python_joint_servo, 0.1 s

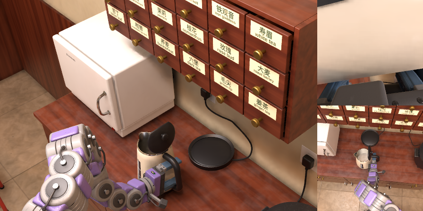R joints 20 26 -22 29 55 -26 -72, 626 -217 116, 79 -59 -19, 16 -12 98, 82. Torso joints 235. Base. Camera -552 -560 1498, 72 23 -66, 22 -97 -9
arm.servo_j([0.344, 0.446, -0.380, 0.499, 0.964, -0.461, -1.263])
arm.gripper.move(0.082)
torso.move(0.235)
base.move(0.000, 0.000, 0.000)

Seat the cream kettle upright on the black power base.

arm.servo_j([0.331, 0.421, -0.382, 0.511, 0.952, -0.449, -1.197])
arm.gripper.move(0.094)
